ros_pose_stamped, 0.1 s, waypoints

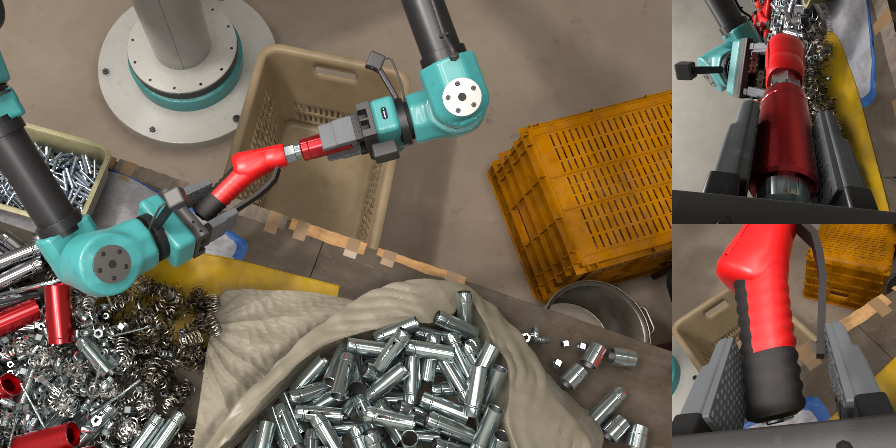R 791 -100 885, -22 89 -41, 96 27 9, 52. L 784 92 920, -22 -96 -20, 3 20 -98, 33. Camera 1160 -100 1828, -27 15 -95, 43 90 2
right_pose: {position: {x: 0.7911, y: -0.1000, z: 0.8850}, orientation: {x: -0.486, y: -0.683, z: -0.356, w: 0.412}}
right_gripper: {position: 0.0520}
left_pose: {position: {x: 0.7838, y: 0.0924, z: 0.9201}, orientation: {x: -0.081, y: -0.769, z: 0.629, w: 0.078}}
left_gripper: {position: 0.0332}

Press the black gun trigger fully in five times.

right_pose: {position: {x: 0.7916, y: -0.0985, z: 0.8854}, orientation: {x: -0.488, y: -0.683, z: -0.353, w: 0.412}}
right_gripper: {position: 0.0395}
left_pose: {position: {x: 0.7825, y: 0.0912, z: 0.9205}, orientation: {x: -0.086, y: -0.766, z: 0.631, w: 0.085}}
left_gripper: {position: 0.0237}
